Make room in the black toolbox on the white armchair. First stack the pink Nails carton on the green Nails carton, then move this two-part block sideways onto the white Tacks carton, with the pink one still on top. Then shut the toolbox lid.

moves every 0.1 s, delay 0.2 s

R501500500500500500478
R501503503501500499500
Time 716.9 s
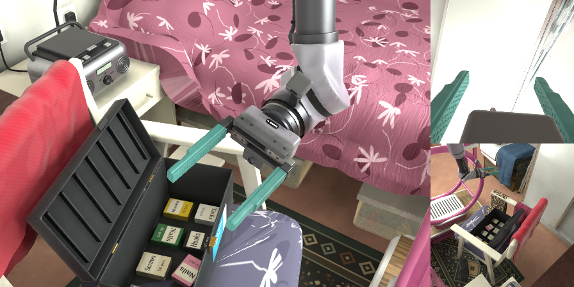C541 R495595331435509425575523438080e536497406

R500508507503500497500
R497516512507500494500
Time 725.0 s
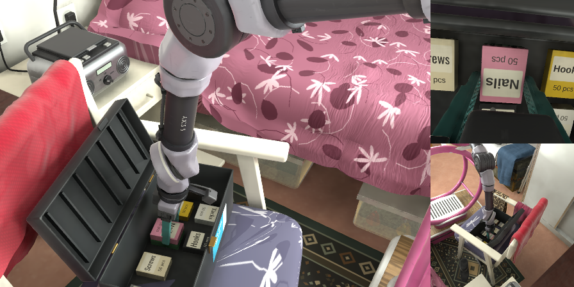C541 R472709409488599507526496596052e503556378

hold
hold
R500505500
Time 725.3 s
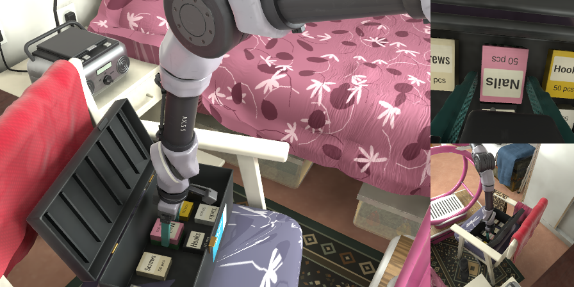C541 R472709409488599507526496596060e503556378

R499510501e496511489
R498512501500500499500e496514487
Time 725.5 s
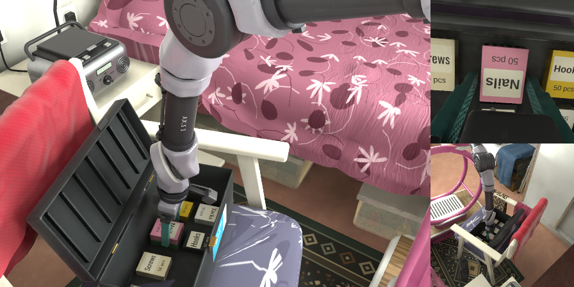C541 R472709409488599507526496596060e503556378

R497510501500500500490e499512491
R500507501e500507495
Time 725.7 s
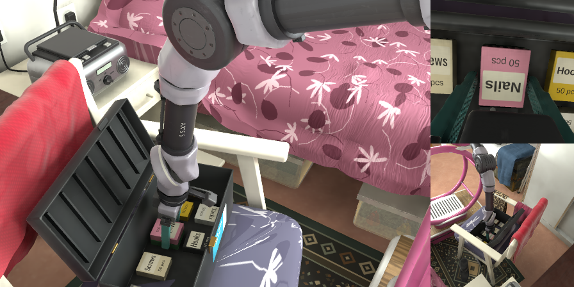C541 R472711409488599507526496596060e503559375

R500503501e499502498
Re499500499
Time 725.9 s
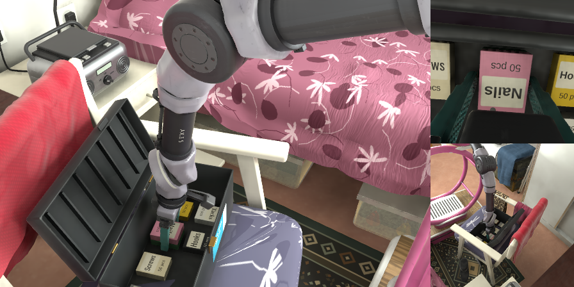C541 R471713409488599507526497596060e502562373

R501502500
R501501500
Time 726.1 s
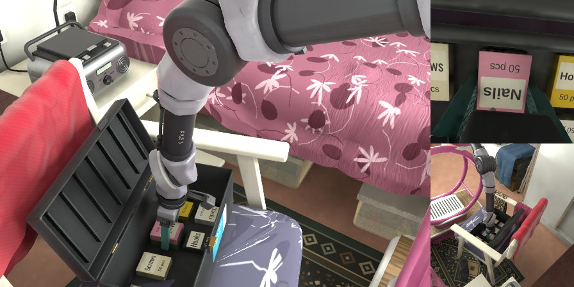C541 R471714409488599507526497596052e502563373

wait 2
R501495500
R502488500
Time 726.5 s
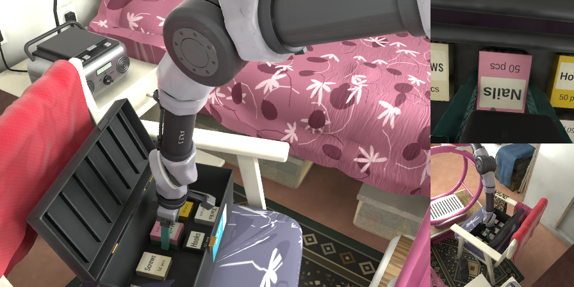C541 R471714409488599507526497596052e503563373

R503480501
R507476504
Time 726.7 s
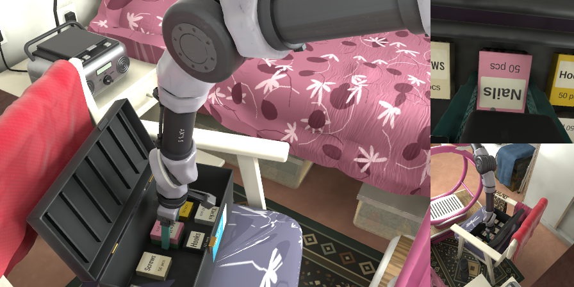C541 R471712409488599507526497596052e502562373

R516479510
R526486517
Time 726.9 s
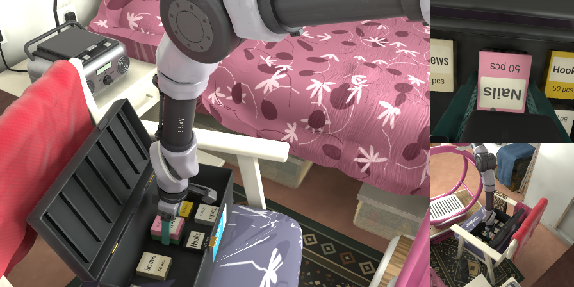C541 R472707409488599507526496596052e502556376

R534493523500500499500
R539499526
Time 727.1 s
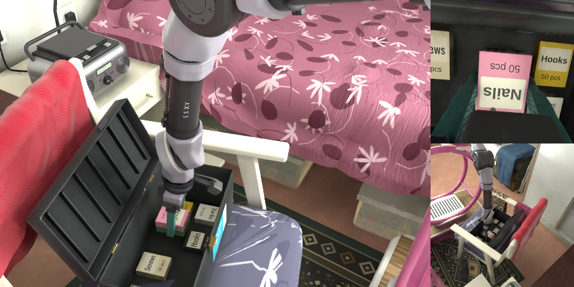C541 R477703412488599507526496596052e504550381

R537504524500501500500
R530508519
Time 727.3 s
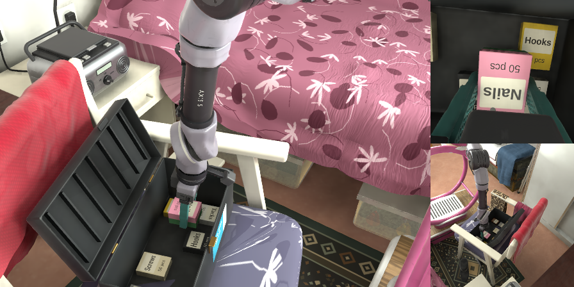C541 R484702417489599507526496596052e508548387

R518511512
R508511506
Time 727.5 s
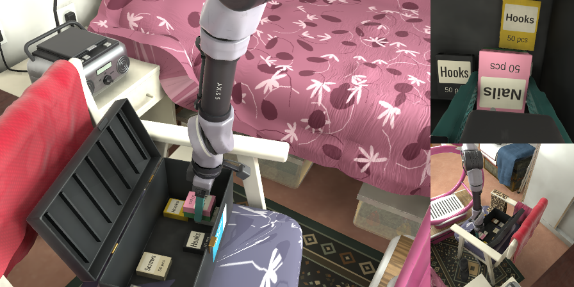C541 R492703422489599507527496596052e515548393

R503507501
hold
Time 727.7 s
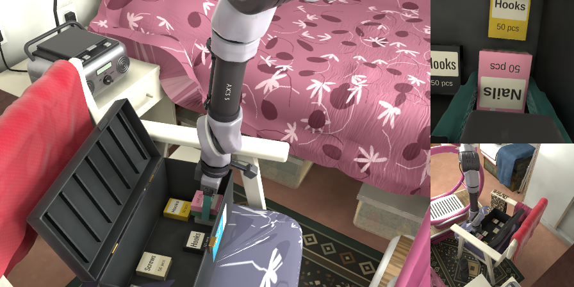C541 R495706424489599507527496596052e519550395

hold
hold
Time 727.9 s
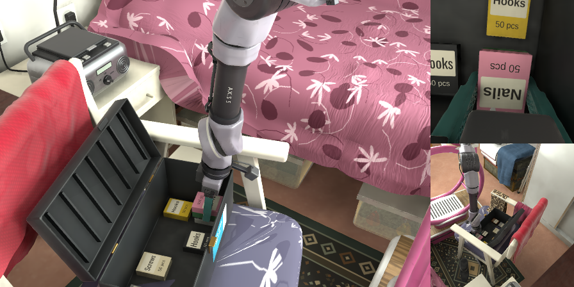C541 R496707424489599507527496596052e520552395

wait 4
R500503500
R501505500
R502506500
